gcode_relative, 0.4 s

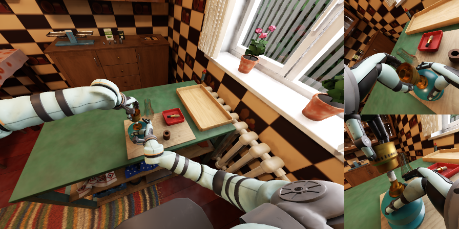R 540 -14 828, 68 60 -41, 69 -71 10, 81, tips 13 -11 103, 18 89 104, 3 90 105. L 547 -9 927, -2 -1 -100, -86 51 1, 51, tips 12 -7 105, 18 -71 105, 3 -70 106. Base. Camera 153 -39 1327, 62 -26 -74, -33 -94 5

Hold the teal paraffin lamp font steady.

T1 G91 G1 X0.4 Y-0.4 Z-15.7 A0.4 B-0.7 C0.0 S80.6
T2 G91 G1 X-1.0 Y0.8 Z-10.8 A1.6 B-1.2 C0.0 S35.9
